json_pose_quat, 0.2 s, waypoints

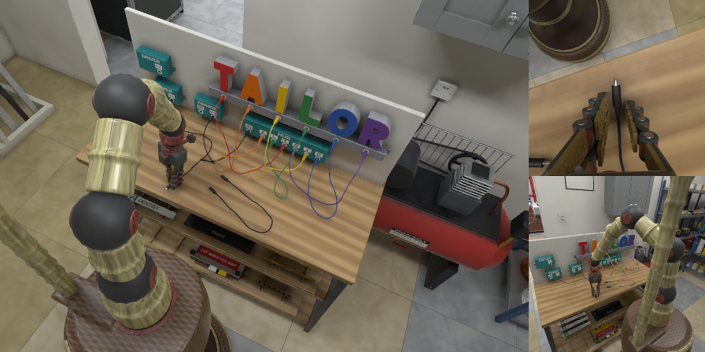R 451 178 23, -12 3 -99, 28 96 0, 21. Base. Camera -144 -344 1164, 55 17 -82, 41 -91 9
{"arm": {"position": [0.451, 0.178, 0.023], "rotation": [0.060, -0.143, -0.988, -0.007], "gripper": 0.021}, "base": [0.000, 0.000, 0.000]}

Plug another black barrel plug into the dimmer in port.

{"arm": {"position": [0.451, 0.179, 0.020], "rotation": [0.061, -0.142, -0.988, -0.010], "gripper": 0.000}}
